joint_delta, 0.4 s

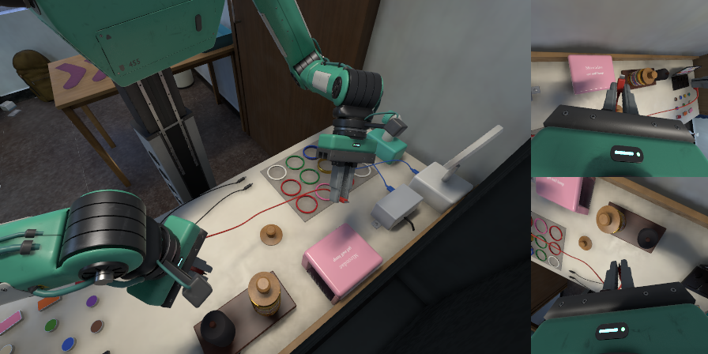R joints 40 57 -62 124 63 -77 39, 440 -216 1051, 7 23 -97, 37 -91 -19, 7. L joints 14 25 -30 116 44 -74 17, 524 73 1058, 35 -57 -75, -48 -79 37, 11. Torso joints 872. Base. Camera 631 -221 1479, -47 42 -78, 71 70 -5

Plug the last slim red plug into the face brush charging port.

R501498500501499497502493 L498502501501502501499489 B504517585
